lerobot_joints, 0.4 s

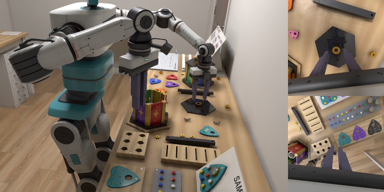R joints 125 81 -103 116 -75 107 -115, 349 -388 287, 0 1 -100, -48 -88 -1, 16. L joints 93 17 -118 60 -73 68 -26, 580 153 59, 0 -1 -100, 91 42 -1, 52. Torso joints 394. Base. Camera 471 -1092 683, -13 88 -46, 99 17 4
{"right_j1.pos": 125.0, "right_j2.pos": 81.1, "right_j3.pos": -102.8, "right_j4.pos": 116.3, "right_j5.pos": -75.1, "right_j6.pos": 106.6, "right_j7.pos": -114.6, "right_grip.pos": 12, "left_j1.pos": 92.8, "left_j2.pos": 17.5, "left_j3.pos": -117.8, "left_j4.pos": 60.5, "left_j5.pos": -73.1, "left_j6.pos": 68.1, "left_j7.pos": -26.4, "left_grip.pos": 41, "t1.pos": 393.8, "forward.pos": 0.0, "left.pos": 0.0, "turn_left.pos": 0.0}

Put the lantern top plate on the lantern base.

{"right_j1.pos": 124.9, "right_j2.pos": 80.9, "right_j3.pos": -102.8, "right_j4.pos": 116.1, "right_j5.pos": -75.4, "right_j6.pos": 106.9, "right_j7.pos": -114.7, "right_grip.pos": 12, "left_j1.pos": 92.1, "left_j2.pos": 17.3, "left_j3.pos": -117.8, "left_j4.pos": 60.0, "left_j5.pos": -73.3, "left_j6.pos": 67.6, "left_j7.pos": -26.6, "left_grip.pos": 41, "t1.pos": 393.7, "forward.pos": 0.0, "left.pos": -0.1, "turn_left.pos": 0.0}
